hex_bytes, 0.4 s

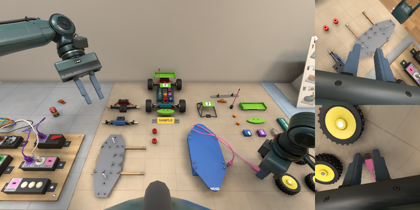R 327 478 209, 1 100 -1, -76 0 -65, 21. L -189 300 353, 39 76 -51, -79 0 -61, 26. Base. Head 0 43. Camera 1292, 0 68 73, 100 0 0

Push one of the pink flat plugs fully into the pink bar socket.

7FF801804800800800FFF800800800800800800C3A800800800800800
